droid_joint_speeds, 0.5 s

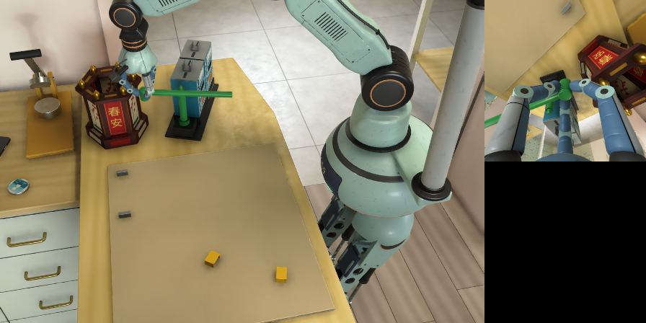R joints 17 36 74 -4 65 54, 564 -191 211, -2 -9 -100, 36 -93 7, 17, tips 0 -16 145, 14 8 145, -15 8 146. Torso joints 316. Base. Camera 524 940 1046, -14 -70 -70, -98 19 1

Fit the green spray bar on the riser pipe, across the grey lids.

[0.16, -0.23, 0.30, 0.02, -0.08, -1.62, 0.99, 0.000, 0.000, 0.000, 0.000, 0.000, 0.000, 0.000, 0.000, 0.000, 0.000, 0.000, 0.000, 0.000]
